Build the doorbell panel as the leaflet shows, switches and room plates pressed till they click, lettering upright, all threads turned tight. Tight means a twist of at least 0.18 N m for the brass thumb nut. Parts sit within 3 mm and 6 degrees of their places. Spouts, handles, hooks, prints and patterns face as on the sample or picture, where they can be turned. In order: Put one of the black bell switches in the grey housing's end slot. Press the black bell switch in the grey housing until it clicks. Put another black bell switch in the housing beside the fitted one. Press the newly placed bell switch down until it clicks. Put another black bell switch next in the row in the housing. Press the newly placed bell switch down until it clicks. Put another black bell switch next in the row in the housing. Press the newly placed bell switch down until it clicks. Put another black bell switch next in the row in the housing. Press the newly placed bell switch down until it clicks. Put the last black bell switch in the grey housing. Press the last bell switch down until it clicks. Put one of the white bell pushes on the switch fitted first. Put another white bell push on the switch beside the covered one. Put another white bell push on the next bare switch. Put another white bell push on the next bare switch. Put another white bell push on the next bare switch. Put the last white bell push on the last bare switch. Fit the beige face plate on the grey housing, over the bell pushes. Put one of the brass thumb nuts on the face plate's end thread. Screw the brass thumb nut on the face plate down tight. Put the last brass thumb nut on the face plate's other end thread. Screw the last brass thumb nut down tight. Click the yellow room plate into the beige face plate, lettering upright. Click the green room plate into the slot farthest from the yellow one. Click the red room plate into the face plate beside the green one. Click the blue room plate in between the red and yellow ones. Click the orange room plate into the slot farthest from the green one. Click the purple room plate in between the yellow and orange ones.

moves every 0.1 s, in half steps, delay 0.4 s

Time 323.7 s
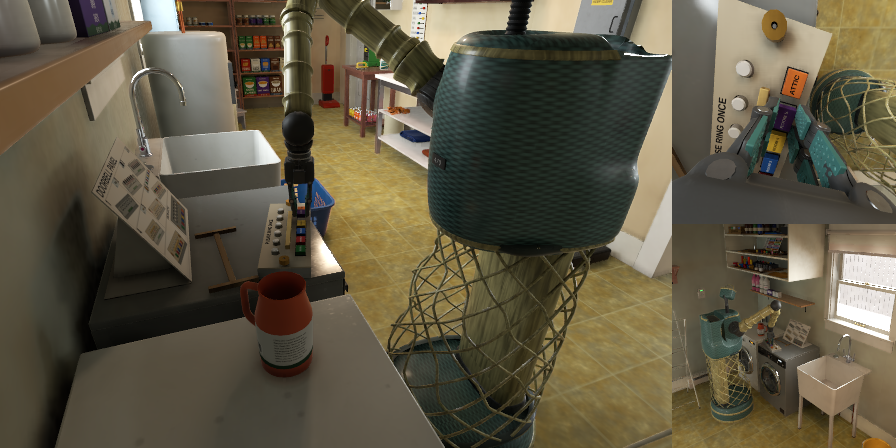C529 R475626508500600500600500506023e479479588

hold
R503504497500498500500
R503510495
R503512495500498500500
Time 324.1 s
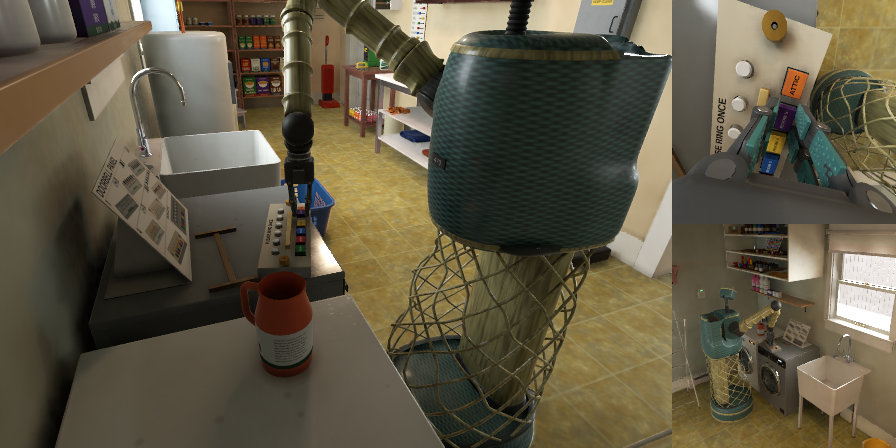C529 R475626508500600500600500505023e479479588

R501512497
R501516502
R501518502
R500526500
R500530500
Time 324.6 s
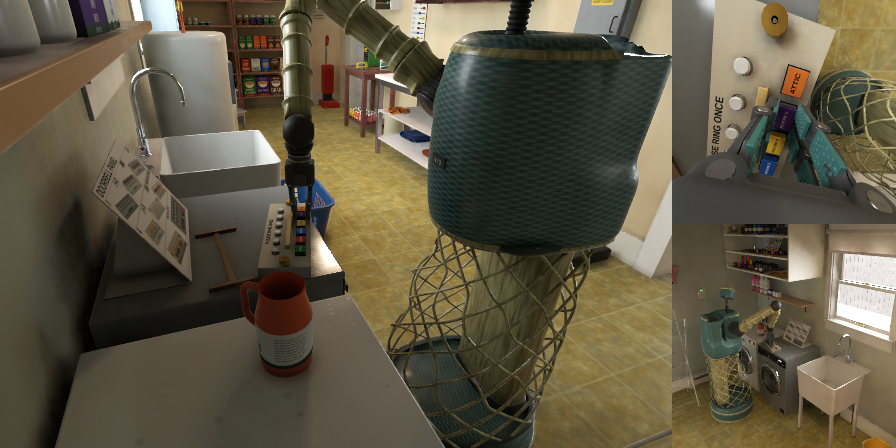C529 R476628507500600500600500507023e478480586

R500520500
R501510502
R501508502
hold
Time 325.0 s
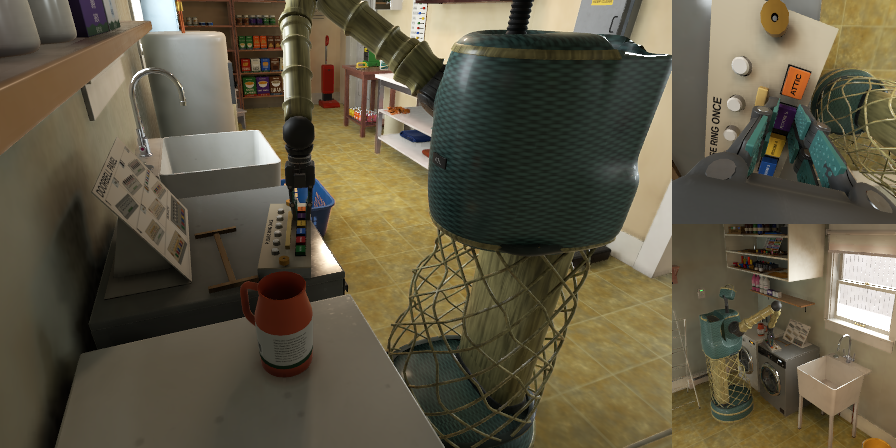C529 R476628507500600499600500507023e477481586

R500506500
hold
R500506500503500501510
R500504500503500501507
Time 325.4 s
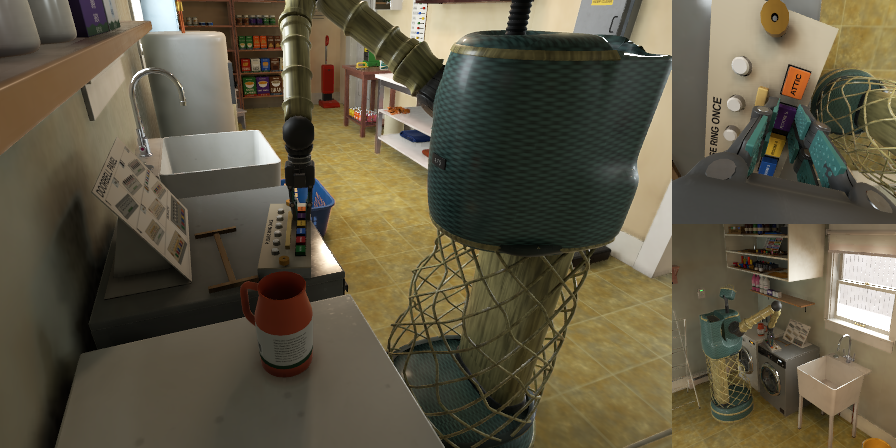C529 R476628507500600499600500507023e477481587

R500498500
R500478500
R502460499
R501436497
R498414494
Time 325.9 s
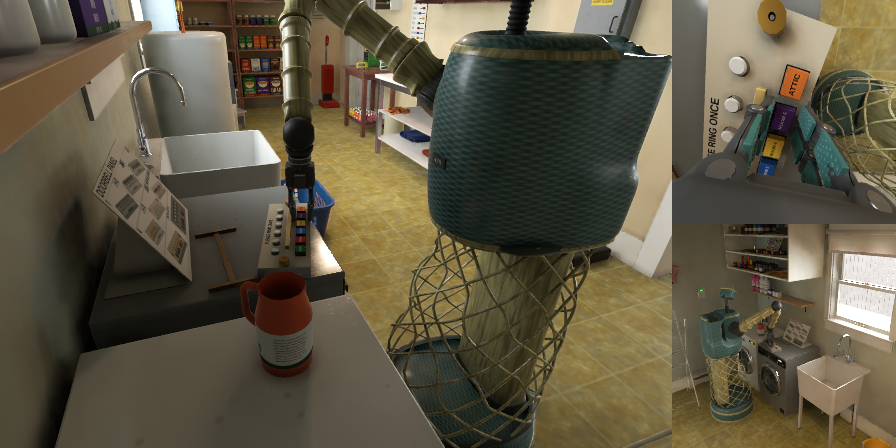C529 R476629507500600500600500507030e477481586

R497408490
R497416484
R493438477
R491464473
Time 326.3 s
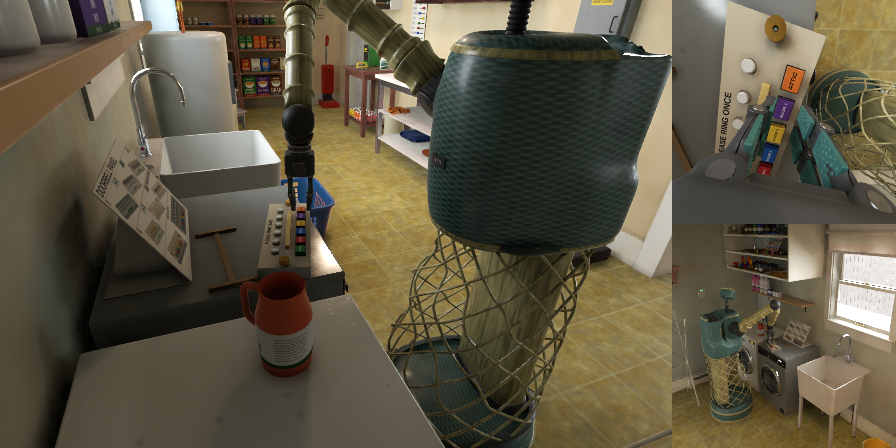C529 R476618507500600500600500507030e482476589

R493488479
R496500489
hold
hold
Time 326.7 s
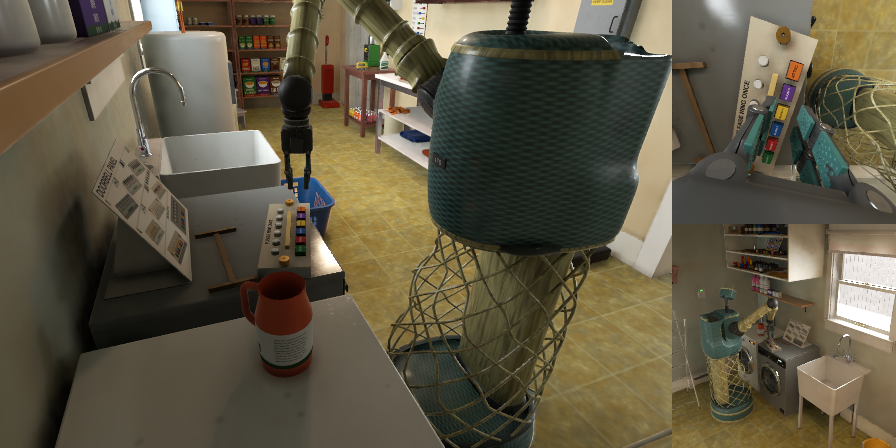C529 R474602503500600500600500507030e491470595

hold
hold
hold
hold
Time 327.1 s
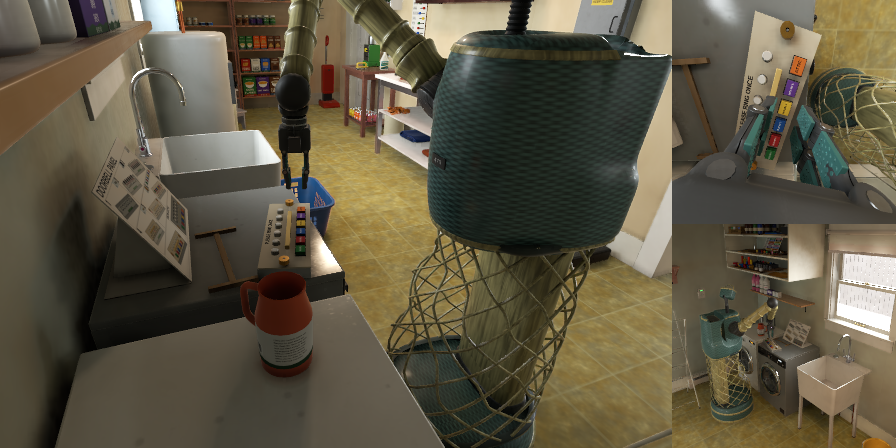C529 R474602501500600500600500507030e490469593

hold
hold
hold
hold
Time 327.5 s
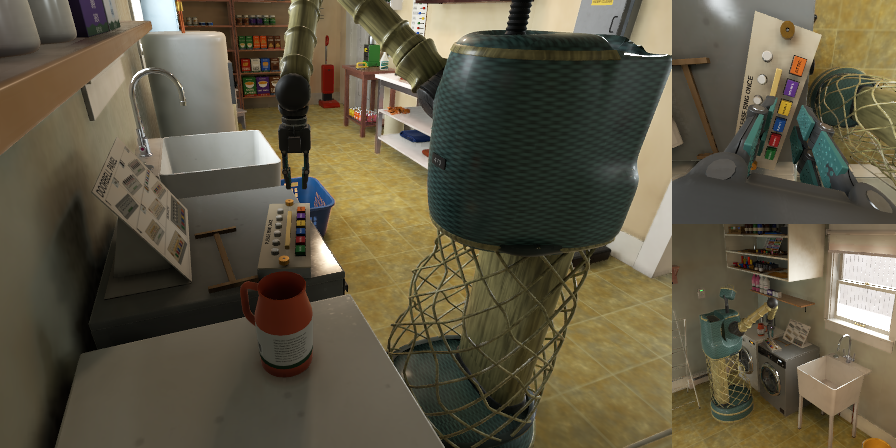C529 R474602501500600500600500507030e490469593

hold
hold
hold
hold
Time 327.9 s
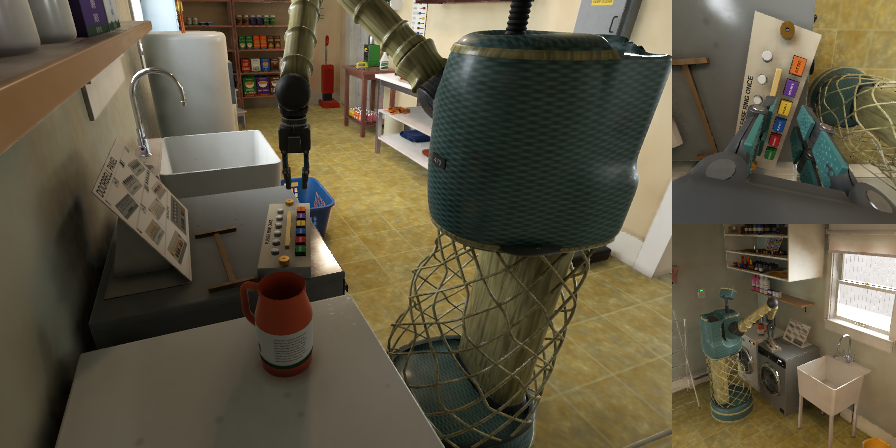C529 R474602501500600500600500507030e490469593

done
